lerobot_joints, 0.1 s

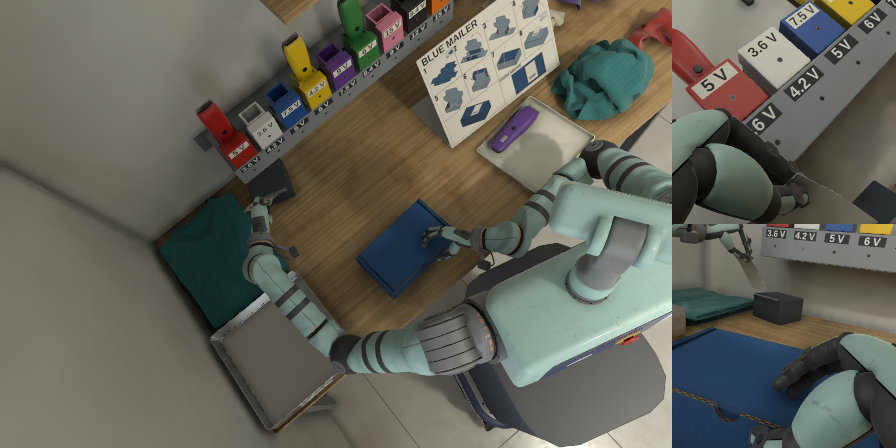R joints 54 22 -88 121 8 -72 137, 290 148 82, -4 69 -72, 93 29 23, 35, tips 14 21 103, 18 66 105, 4 72 105. L joints 18 42 23 82 100 -49 -37, 578 487 180, 68 -17 -71, -68 18 -71, 0, tips 13 -34 104, 18 -42 105, 3 -43 105. Torso joints 258. Base. Camera -16 309 1268, 39 3 -92, -39 -90 -19
{"right_j1.pos": 54.3, "right_j2.pos": 22.3, "right_j3.pos": -87.6, "right_j4.pos": 121.4, "right_j5.pos": 7.8, "right_j6.pos": -71.6, "right_j7.pos": 137.0, "right_grip.pos": 44, "right_thumb_x.pos": 13.9, "right_thumb_y.pos": 20.8, "right_thumb_z.pos": 103.3, "right_index_x.pos": 17.6, "right_index_y.pos": 65.5, "right_index_z.pos": 105.0, "right_middle_x.pos": 3.6, "right_middle_y.pos": 71.5, "right_middle_z.pos": 104.8, "left_j1.pos": 17.7, "left_j2.pos": 41.8, "left_j3.pos": 23.2, "left_j4.pos": 82.2, "left_j5.pos": 100.2, "left_j6.pos": -49.1, "left_j7.pos": -37.1, "left_grip.pos": 0, "left_thumb_x.pos": 12.8, "left_thumb_y.pos": -33.9, "left_thumb_z.pos": 104.4, "left_index_x.pos": 18.1, "left_index_y.pos": -41.9, "left_index_z.pos": 105.4, "left_middle_x.pos": 3.0, "left_middle_y.pos": -43.2, "left_middle_z.pos": 105.3, "t1.pos": 258.4, "forward.pos": 0.0, "left.pos": 0.0, "turn_left.pos": 0.0}

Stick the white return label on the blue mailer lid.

{"right_j1.pos": 54.5, "right_j2.pos": 22.4, "right_j3.pos": -87.2, "right_j4.pos": 121.9, "right_j5.pos": 8.7, "right_j6.pos": -72.1, "right_j7.pos": 136.7, "right_grip.pos": 43, "right_thumb_x.pos": 13.9, "right_thumb_y.pos": 21.8, "right_thumb_z.pos": 102.9, "right_index_x.pos": 17.6, "right_index_y.pos": 65.7, "right_index_z.pos": 105.0, "right_middle_x.pos": 2.6, "right_middle_y.pos": 71.1, "right_middle_z.pos": 105.4, "left_j1.pos": 16.3, "left_j2.pos": 41.2, "left_j3.pos": 22.1, "left_j4.pos": 86.0, "left_j5.pos": 96.5, "left_j6.pos": -47.0, "left_j7.pos": -33.7, "left_grip.pos": 0, "left_thumb_x.pos": 13.9, "left_thumb_y.pos": -44.9, "left_thumb_z.pos": 100.6, "left_index_x.pos": 17.0, "left_index_y.pos": -34.8, "left_index_z.pos": 102.7, "left_middle_x.pos": 3.5, "left_middle_y.pos": -40.2, "left_middle_z.pos": 104.2, "t1.pos": 258.3, "forward.pos": 0.0, "left.pos": 0.0, "turn_left.pos": 0.0}
